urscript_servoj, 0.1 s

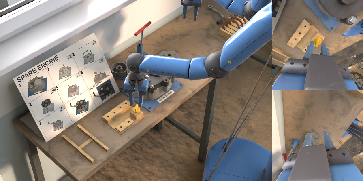R joints 21 6 104 0 -110 69, 439 -355 187, 0 0 -100, -100 0 0, 41. L joints -3 24 61 0 -85 -83, 570 186 86, 0 0 -100, -100 -6 0, 28. Torso joints 830. Base. Camera 245 1430 1402, 18 -70 -70, -97 -25 0
servoj([0.3712, 0.1029, 1.8137, 0.0016, -1.9170, 1.2015]) # right
rq_move(145) # right
servoj([-0.0595, 0.4116, 1.0626, 0.0022, -1.4762, -1.4472]) # left
rq_move(180) # left
set_torso([0.830])
set_base([0.000, 0.000, 0.0000])

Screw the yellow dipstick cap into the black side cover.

servoj([-0.0576, 0.4249, 0.9892, 0.0024, -1.4148, -1.4599]) # left
set_base([0.000, 0.000, -0.0001])
